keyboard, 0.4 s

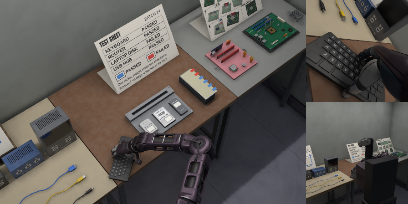R -163 1619 814, -2 100 1, -97 -2 22, 81, tips 12 -10 103, 17 89 104, 3 90 104, -11 89 102, -23 85 87. Base. Camera 2430, -2 82 57, 100 2 0

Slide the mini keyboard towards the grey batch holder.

> d36 r1 s30 e17 x9
